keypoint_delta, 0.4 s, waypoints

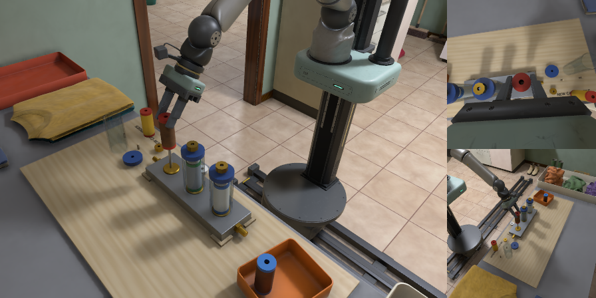R -135 482 714, -43 83 -36, -65 0 76, 36. Base. Camera 688, 1 63 78, 100 -1 0

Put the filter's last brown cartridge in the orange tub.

R506398498501498501509498483 B500500500
